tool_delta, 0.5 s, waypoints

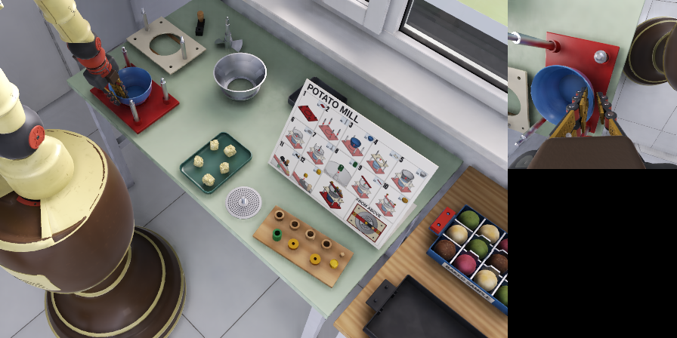R -434 1178 1010, 7 98 17, -48 18 -86, 18. Base. Camera 1254, 0 85 53, 100 0 0

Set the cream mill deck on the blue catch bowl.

R499498472500500500522 B500501500
